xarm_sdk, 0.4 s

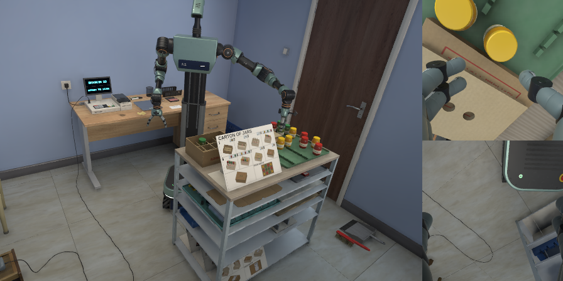R 98 -277 802, 0 1 -100, -9 100 1, 126, tips 0 -75 146, 12 74 147, -12 74 147. L 404 660 1010, 8 -1 -100, 94 -32 8, 56, tips 0 37 145, 12 -36 147, -12 -36 146. Base. Camera 2192 175 1751, -90 0 -45, -4 100 9
right.set_servo_cartesian([97.6, -277.4, 802.0, 179.5, 0.1, -175.1])
right.set_gripper_position(850)
right.move_thumb(0.0, -74.9, 145.6)
right.move_index(11.5, 73.7, 146.7)
right.move_middle(-11.5, 73.7, 146.7)
left.set_servo_cartesian([404.1, 660.1, 1010.5, 175.5, -1.1, 71.4])
left.set_gripper_position(379)
left.move_thumb(0.0, 37.2, 145.2)
left.move_index(11.5, -36.1, 146.5)
left.move_middle(-11.5, -36.2, 146.3)
base.move(0.0, 0.0, 0.0)

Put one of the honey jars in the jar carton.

right.set_servo_cartesian([97.7, -277.4, 802.0, 179.5, 0.1, -175.1])
right.move_index(11.5, 73.6, 146.8)
right.move_middle(-11.5, 73.6, 146.8)
left.set_servo_cartesian([380.4, 732.6, 986.9, 174.9, 0.2, 87.6])
left.set_gripper_position(381)
left.move_thumb(0.0, 37.5, 145.3)
left.move_index(11.5, -36.4, 146.6)
left.move_middle(-11.5, -36.5, 146.3)
base.move(-0.1, -0.1, 0.0)
